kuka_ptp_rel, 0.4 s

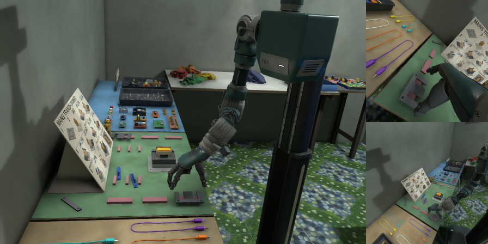R joints -1 10 -46 105 -27 -80 66, 397 3 57, 1 1 -100, 95 -31 1, 96, tips 15 -12 123, 24 105 125, 7 107 125, -10 40 66, -22 39 59. Torso joints 870. Base. Camera 897 802 644, -47 -81 -35, -88 48 7

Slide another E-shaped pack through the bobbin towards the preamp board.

PTP_REL {A1 1.74, A2 -1.12, A3 -2.12, A4 -2.88, A5 -0.49, A6 -0.87, A7 1.75}
GRIP(95.6)
